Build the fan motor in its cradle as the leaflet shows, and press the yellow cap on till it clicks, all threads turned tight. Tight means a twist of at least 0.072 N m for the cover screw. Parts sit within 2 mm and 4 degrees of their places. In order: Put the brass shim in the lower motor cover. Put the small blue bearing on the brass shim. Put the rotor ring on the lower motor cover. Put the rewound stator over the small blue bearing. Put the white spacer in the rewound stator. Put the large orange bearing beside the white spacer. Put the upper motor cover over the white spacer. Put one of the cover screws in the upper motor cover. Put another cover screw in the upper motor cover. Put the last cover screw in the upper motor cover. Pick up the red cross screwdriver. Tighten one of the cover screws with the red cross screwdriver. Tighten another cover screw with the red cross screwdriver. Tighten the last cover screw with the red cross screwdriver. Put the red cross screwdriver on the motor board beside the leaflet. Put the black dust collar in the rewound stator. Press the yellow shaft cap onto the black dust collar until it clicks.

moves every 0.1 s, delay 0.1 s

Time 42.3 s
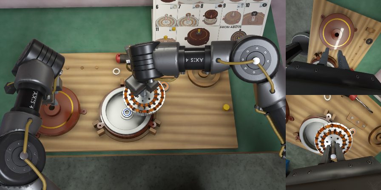C568 R496738348500600499572500569016e558656335 L428733341500600500491500600028e435655278

R468502480e469507479
R477506485e478508485
R487506492e487508492
R494505496e494505496
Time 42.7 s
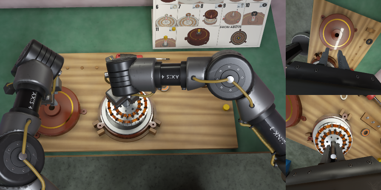C568 R484741341500600499572500569016e545659327 L428733341500600500491500600028e435655278

R499502499e500501499
Re501500500
hold
hold
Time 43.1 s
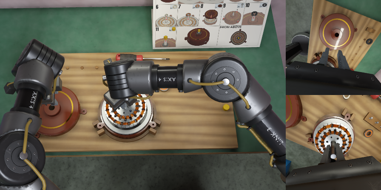C568 R483744340500600499572500569016e543661326 L428733341500600500491500600028e435655278

hold
R501495499
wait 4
R502494498
hold
R501495498
hold
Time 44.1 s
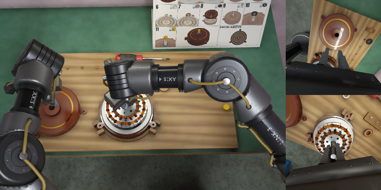C568 R483743340500600499572500569016e543661326 L428733341500600500491500600028e435655278

hold
R501495499
R501496499
R501497499
R501501500
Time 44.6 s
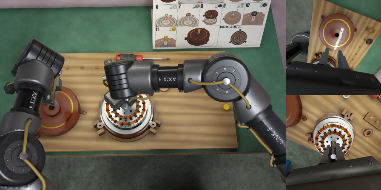C568 R483744340500600499572500569016e543661326 L428733341500600500491500600028e435655278

R501505500
R501507500
R501507499
R501507499
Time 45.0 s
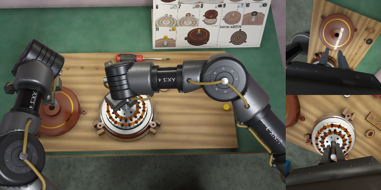C568 R483747340500600499572500569016e543663327 L428733341500600500491500600028e435655278

R501506499
R500506500
R500506501
R500507501
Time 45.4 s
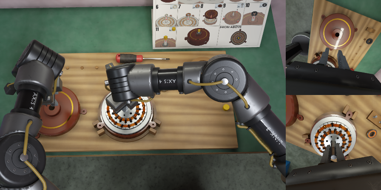C568 R484749340500600500572500569016e543665328 L429732340500600500491500600028e435655278

L499501501
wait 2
R499503501
R499498501
R500490501
R500483501
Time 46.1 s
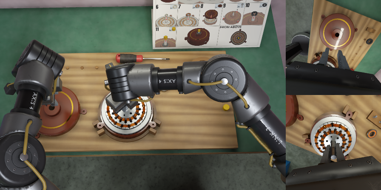C568 R484749340500600499572500569016e543665328 L428733341500600500491500600028e435655278

R500479500
R501481498
hold
R500493499
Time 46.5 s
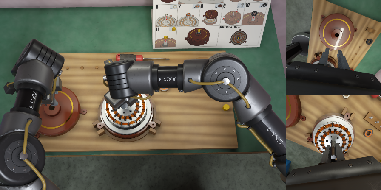C568 R483744340500600499572500569016e543662327 L428733341500600500491500600028e435655279

hold
hold
hold
hold
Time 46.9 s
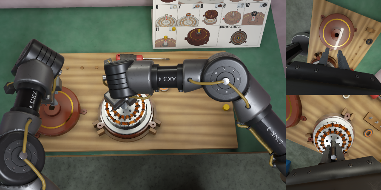C568 R483744340500600499572500569016e543661326 L428733341500600500491500600028e435655278

hold
R501496499499500500500
R501497499499500499500
R501498499498500498500
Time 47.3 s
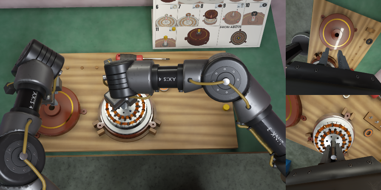C568 R483744340501600498572501569016e543661326 L428733341500600500491500600028e435655278

R501498499498500498500
R501498499499500498500
R501497499499500499500
R501496499499500499500
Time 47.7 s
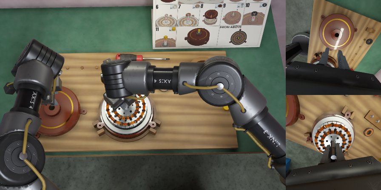C568 R483745340504600496572500569016e541663325 L428733341500600500491500600028e435655278

R501496500
hold
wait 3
R501497498
R501498498
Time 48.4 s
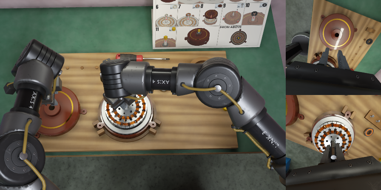C568 R483745340504600495572500569016e540663324 L428733341500600500491500600028e435655278

R501500498
R500501499
R500502499
R501502499
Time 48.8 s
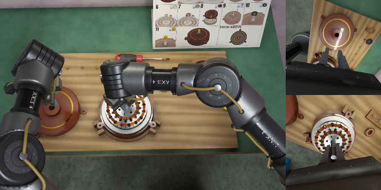C568 R483747340504600495572500569016e540664325 L428733341500600500491500600028e435655278

R501502499
R501502499
R501501499
R501499499
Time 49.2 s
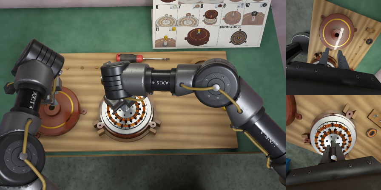C568 R483749340504600495572500569016e539666325 L428733341500600500491500600028e435655278

R500497499500500500500
hold
hold
R501496499
